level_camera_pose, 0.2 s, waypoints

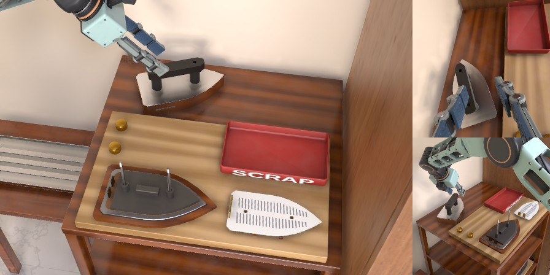R -99 820 856, 60 79 11, 17 1 -99, 50. Base. Camera 1751, 0 79 62, 100 -1 0
R475705464560579511517501401050 B500500500

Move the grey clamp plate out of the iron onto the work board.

R473701451560580506511500401050
